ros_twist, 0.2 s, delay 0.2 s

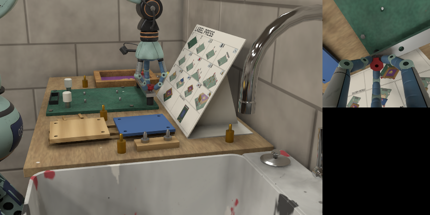R 484 18 78, 0 -2 -100, 85 53 -1, 25, tips 0 -18 146, 18 11 146, -19 11 146. Base. Camera 266 -1184 391, 20 93 -30, 98 -21 1

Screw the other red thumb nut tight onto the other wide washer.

twist: {linear: {x: 0.004, y: 0.001, z: -0.001}, angular: {x: -0.02, y: -0.04, z: -2.10}}
gripper: {position: 0.010}
thumb: {thumb_x: 0.000, thumb_y: 0.000, thumb_z: 0.000}
index: {index_x: 0.000, index_y: 0.000, index_z: 0.000}
middle: {middle_x: 0.000, middle_y: 0.000, middle_z: 0.000}
cmd_vel: {linear: {x: 0.000, y: 0.000}, angular: {z: 0.00}}
